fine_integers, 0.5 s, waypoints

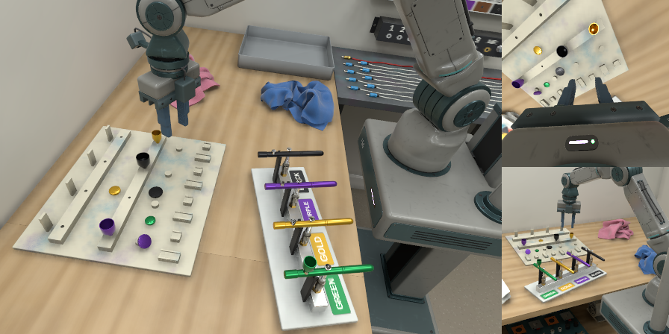R 624 153 937, 0 0 -100, -44 -90 0, 37. Base. Camera 441 654 1341, 3 -72 -70, -99 -13 9
62363,15311,93715,30558,-7131,-45,3716,0,0,0

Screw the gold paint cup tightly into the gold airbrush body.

69361,8751,88464,31446,88,107,3716,6,0,-5
